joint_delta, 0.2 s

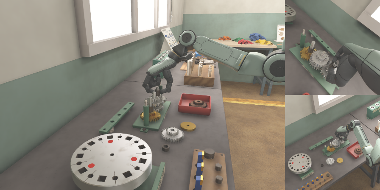R joints 14 13 95 24 -77 -29, 639 -35 72, 0 9 -100, 95 31 2, 12, tips 23 34 129, 24 76 131, 8 54 76, -13 52 67. Torso joints 743. Base. Camera 417 767 395, 32 -87 -37, -94 -34 -1

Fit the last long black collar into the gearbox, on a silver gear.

R499505522497476511509t500494501i499507499m500498508r500499506 B500500500
